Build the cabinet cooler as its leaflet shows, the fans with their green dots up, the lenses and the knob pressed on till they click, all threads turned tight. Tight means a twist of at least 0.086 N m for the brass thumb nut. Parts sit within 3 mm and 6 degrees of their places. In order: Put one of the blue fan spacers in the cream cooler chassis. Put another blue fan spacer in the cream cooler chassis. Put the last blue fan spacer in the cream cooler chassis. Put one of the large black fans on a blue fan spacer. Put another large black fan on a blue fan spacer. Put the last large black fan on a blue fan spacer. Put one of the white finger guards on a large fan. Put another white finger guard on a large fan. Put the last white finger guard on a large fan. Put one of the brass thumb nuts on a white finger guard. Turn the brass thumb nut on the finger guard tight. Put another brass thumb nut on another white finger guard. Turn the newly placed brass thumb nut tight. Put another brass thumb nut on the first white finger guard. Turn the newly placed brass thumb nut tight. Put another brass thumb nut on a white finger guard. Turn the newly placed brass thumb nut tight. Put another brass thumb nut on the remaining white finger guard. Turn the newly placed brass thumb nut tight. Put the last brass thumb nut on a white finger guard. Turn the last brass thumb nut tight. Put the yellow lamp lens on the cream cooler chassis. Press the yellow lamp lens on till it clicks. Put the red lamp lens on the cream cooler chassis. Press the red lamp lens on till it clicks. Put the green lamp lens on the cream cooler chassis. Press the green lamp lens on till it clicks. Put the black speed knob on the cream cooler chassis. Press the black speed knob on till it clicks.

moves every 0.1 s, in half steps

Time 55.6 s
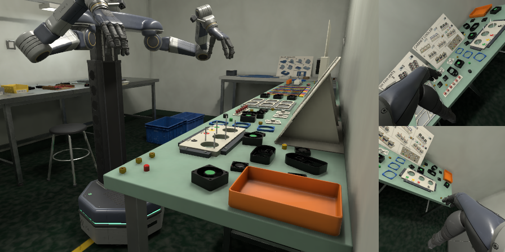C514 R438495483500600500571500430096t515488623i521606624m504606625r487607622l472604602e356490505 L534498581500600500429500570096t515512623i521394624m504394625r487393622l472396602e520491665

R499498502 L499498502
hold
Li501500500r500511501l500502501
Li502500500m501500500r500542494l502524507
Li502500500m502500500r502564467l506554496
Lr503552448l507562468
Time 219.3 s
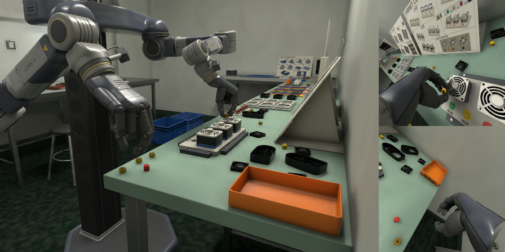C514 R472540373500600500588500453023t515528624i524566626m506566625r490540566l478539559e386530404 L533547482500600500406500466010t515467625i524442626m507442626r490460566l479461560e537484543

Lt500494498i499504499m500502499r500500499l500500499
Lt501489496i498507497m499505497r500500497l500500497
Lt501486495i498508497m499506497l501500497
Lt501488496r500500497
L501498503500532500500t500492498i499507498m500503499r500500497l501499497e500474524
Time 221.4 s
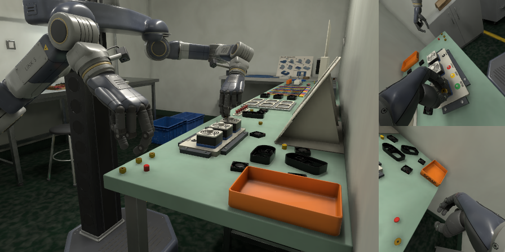C514 R472540373500600500588500453023t515528624i524566626m506566625r490540566l478539559e386530404 L533547482500600500549500587006t515464624i524443626m506443625r490457556l478459551e534496578

L499498502501606498500e522512406
L499498502501610498500
L499498502500610500500e513486385
L499498502500610500500
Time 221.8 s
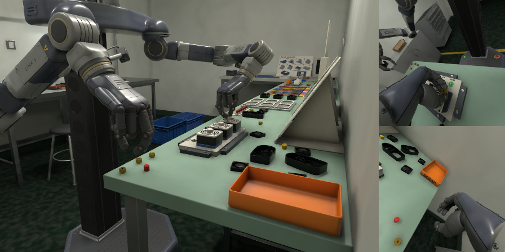C514 R472540373500600500588500453023t515528624i524566626m506566625r490540566l478539559e386530404 L533547482500600500597500523006t515465624i524443625m506443625r490457556l478459551e538497557

L499498502501604498500e496474396
L499498502501568498500
hold
hold
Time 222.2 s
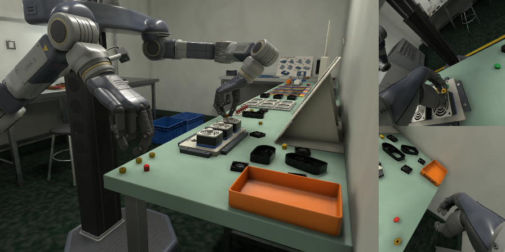C514 R472540373500600500588500453023t515528624i524566626m506566625r490540566l478539559e386530404 L533547481499600500596501473006t515465624i524443625m506444625r490457556l478459551e537494543

Lt501489497i498507498m500503499
Lt501493498i498505498m500502499
Lt500497499i499502499m500501499
L501498503t500501500i501500500m500499500
Lt500502500i501498500m500498500
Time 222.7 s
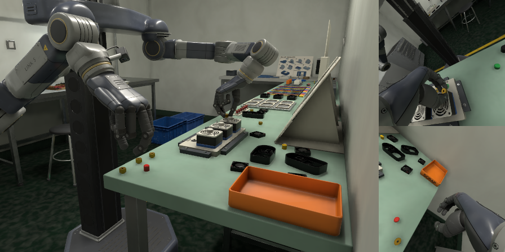C514 R472540373500600500588500453023t515528624i524566626m506566625r490540566l478539559e386530404 L533547481500600500596500473009t515466624i525442626m506442625r490457556l478459551e537494543

Lt500503500i500497500m500497500
Lt500503500
Lt500501500m500498500
hold
L498498503500496500500i500499500m500499500
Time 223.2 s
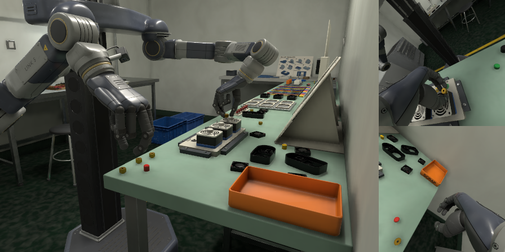C514 R472540373500600500588500453023t515528624i524566626m506566625r490540566l478539559e386530404 L533547481500600500596500473014t515469624i524439626m506439625r490457556l478459551e537494543

L498500503500460500500i500498500m500499500r500502503l500501504e505500532
L499500504498416499500t500501500m500499500r500502506l500501503
L501500506498394499500m500499500r500501504l500502506e502512603
L499498504499390502500r500500502
